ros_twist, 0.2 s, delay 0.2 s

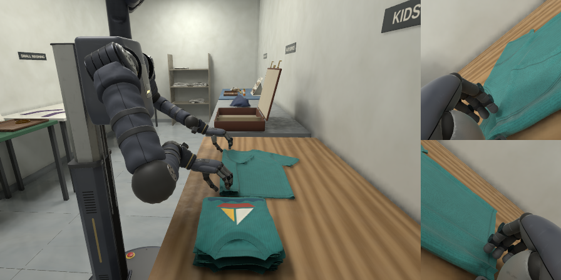R 375 -136 29, 40 -8 -91, 90 -17 41, 32, tips 15 23 124, 21 70 125, 4 70 125, -13 70 122, -28 73 109. L 454 269 30, 40 -8 -91, -90 17 -41, 31, tips 15 -24 124, 21 -70 125, 4 -70 125, -12 -71 122, -28 -72 109. Base. Camera 261 -907 443, 9 95 -29, 99 -10 -2

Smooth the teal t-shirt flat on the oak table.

right_twist: {linear: {x: -0.036, y: 0.008, z: 0.003}, angular: {x: 0.05, y: 0.12, z: 0.00}}
right_gripper: {position: 0.032}
right_thumb: {thumb_x: 0.000, thumb_y: 0.000, thumb_z: 0.000}
right_index: {index_x: 0.000, index_y: 0.000, index_z: 0.000}
right_middle: {middle_x: 0.000, middle_y: 0.000, middle_z: 0.000}
right_ring: {ring_x: 0.000, ring_y: 0.000, ring_z: 0.000}
right_little: {little_x: 0.000, little_y: 0.000, little_z: 0.000}
left_twist: {linear: {x: -0.034, y: 0.006, z: 0.002}, angular: {x: 0.04, y: 0.11, z: 0.00}}
left_gripper: {position: 0.032}
left_thumb: {thumb_x: 0.000, thumb_y: 0.000, thumb_z: 0.000}
left_index: {index_x: 0.000, index_y: 0.000, index_z: 0.000}
left_middle: {middle_x: 0.000, middle_y: 0.000, middle_z: 0.000}
left_ring: {ring_x: 0.000, ring_y: 0.000, ring_z: 0.000}
left_little: {little_x: 0.000, little_y: 0.000, little_z: 0.000}
cmd_vel: {linear: {x: 0.000, y: 0.000}, angular: {z: 0.00}}
